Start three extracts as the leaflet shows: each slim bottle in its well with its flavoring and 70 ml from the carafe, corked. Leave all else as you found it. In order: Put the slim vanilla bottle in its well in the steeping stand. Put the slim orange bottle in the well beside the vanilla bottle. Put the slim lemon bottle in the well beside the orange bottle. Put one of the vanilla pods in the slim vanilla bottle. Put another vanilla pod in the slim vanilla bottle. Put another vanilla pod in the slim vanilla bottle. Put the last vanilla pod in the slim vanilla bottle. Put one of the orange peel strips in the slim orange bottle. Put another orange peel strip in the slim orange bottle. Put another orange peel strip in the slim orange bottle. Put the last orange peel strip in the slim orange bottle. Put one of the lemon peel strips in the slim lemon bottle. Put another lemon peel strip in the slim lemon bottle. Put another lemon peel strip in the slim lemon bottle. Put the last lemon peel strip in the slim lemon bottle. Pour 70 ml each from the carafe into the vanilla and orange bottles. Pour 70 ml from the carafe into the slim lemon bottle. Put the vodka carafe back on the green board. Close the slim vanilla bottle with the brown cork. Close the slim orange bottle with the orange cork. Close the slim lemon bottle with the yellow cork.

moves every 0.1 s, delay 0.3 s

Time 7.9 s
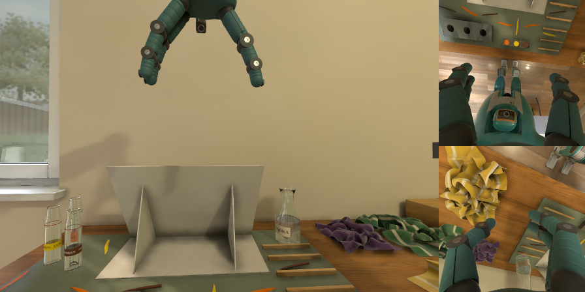C500 R606533323500600500411500455055t500463645i512535647m488535647e630488254 L492476309500600500599500514126t500575645i512426647m488426647e432443272 E493499

R497500482500506500500
R496500475500509500500
R495499471500510500500
R495499472500510500500
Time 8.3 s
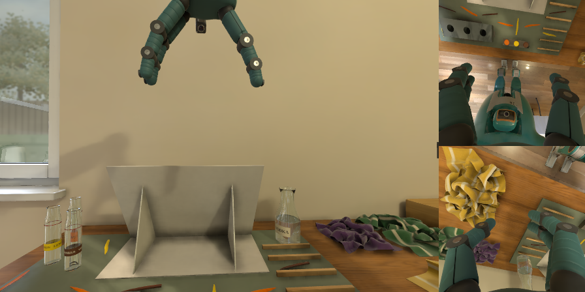C500 R605533319500600500408500460055t500463645i512535647m488535647e632487251 L492476309500600500599500514126t500575645i512426647m488426647e432443272 E493499

R496500479500508500500
R498500487500504500500
R499500494
hold
